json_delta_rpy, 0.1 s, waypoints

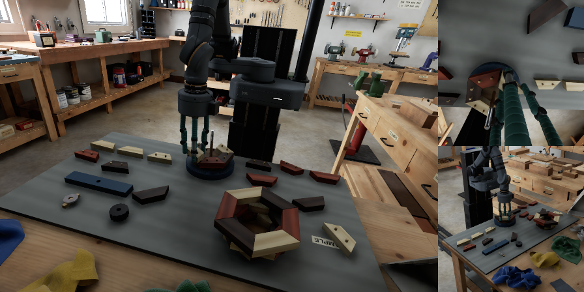R 463 -102 87, 0 0 -100, 81 -58 0, 52. Base. Camera 1058 161 459, -85 -26 -47, -33 94 8

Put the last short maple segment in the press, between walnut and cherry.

{"arm": {"position": {"x": -0.1, "y": -0.2, "z": 0.4}, "rotation": {"roll": 0.1, "pitch": 0.0, "yaw": -0.6}, "grip": 0.33}}
